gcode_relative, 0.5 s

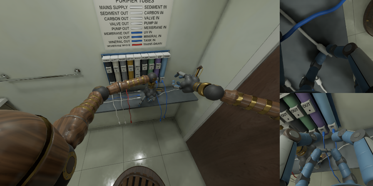R 761 -106 1159, 78 50 -36, -9 -49 -87, 40, tips 0 -30 179, 30 0 179, 0 30 179, -30 0 179. L 765 92 859, 0 0 -100, -61 -80 0, 7, tips 0 12 179, 133 0 168, 0 -14 179, -134 0 167. Base. Head 15 44. Camera 117 20 1586, 69 19 -70, 26 -97 0

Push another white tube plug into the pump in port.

T1 G91 G1 X-0.1 Y-0.1 Z0.0 A0.0 B0.0 C0.0 S39.9
T2 G91 G1 X-0.2 Y-0.6 Z24.0 A0.0 B0.0 C0.0 S0.0
T2 M100 (index) -1.0 0.0 0.8
T2 M100 (ring) 12.8 0.0 7.2
